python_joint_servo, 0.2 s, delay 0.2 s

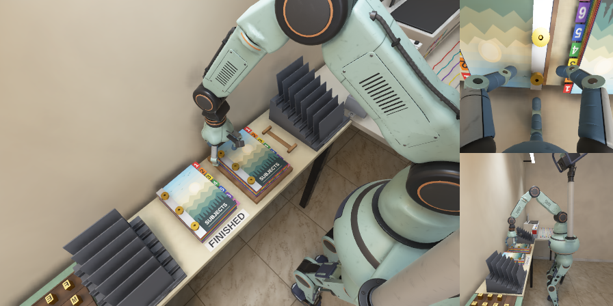R joints -16 41 103 -2 32 -46, 483 139 81, 1 0 -100, 45 90 0, 74, tips 0 -45 147, 39 22 147, -39 23 147. Torso joints 316. Base. Camera 59 434 803, 45 -35 -82, -68 -73 -6
arm.servo_j([-0.276, 0.708, 1.789, -0.041, 0.562, -0.800])
arm.gripper.move(0.074)
arm.move_thumb(0.000, -0.045, 0.147)
arm.move_index(0.039, 0.022, 0.147)
arm.move_middle(-0.039, 0.023, 0.147)
torso.move(0.316)
base.move(0.000, 0.000, 0.000)

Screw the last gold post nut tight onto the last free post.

arm.servo_j([-0.275, 0.582, 1.830, -0.036, 0.648, -0.807])
arm.move_thumb(0.000, -0.045, 0.146)
arm.move_index(0.039, 0.022, 0.146)
